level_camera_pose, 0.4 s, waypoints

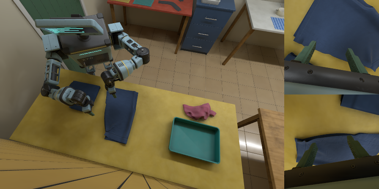R -352 963 380, 11 99 -1, -24 4 97, 75. L -200 960 531, 7 100 1, 25 -1 -97, 75. Base. Camera 1126, 2 88 47, 100 -3 0
R412741345511599499476504597075 L450740383507600501525499403075 B500500500

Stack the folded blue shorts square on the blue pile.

R411736354500600499468501595075 L461737372500600501534501406075
